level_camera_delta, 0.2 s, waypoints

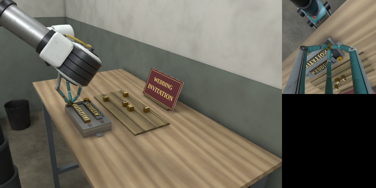R -306 460 966, 1 100 0, 60 -1 80, 13, tips 0 -14 199, 10 9 200, -10 6 198. Base. Camera 529, 1 40 92, 100 -3 0

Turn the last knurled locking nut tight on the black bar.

R499507499500579501510t500500500i502498500m489508505 B500500500
